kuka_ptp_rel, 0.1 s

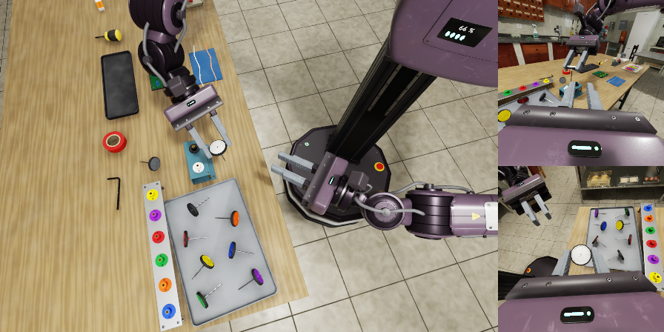R joints 95 110 -106 108 -49 37 48, 399 -401 182, 43 65 -63, 78 -61 -11, 39. L joints 68 14 -102 88 3 23 64, 393 -259 193, -17 -98 -10, -99 17 0, 22. Torso joints 744. Camera 618 -242 703, -36 -14 -92, -34 94 -1

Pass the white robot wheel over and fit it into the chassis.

R: PTP_REL {A1 -0.85, A2 0.71, A3 0.98, A4 -1.01, A5 -1.41, A6 -1.90, A7 -1.45}
R: GRIP(28.7)
L: PTP_REL {A1 0.08, A2 0.53, A3 0.06, A4 0.99, A5 -0.09, A6 -0.45, A7 -0.05}
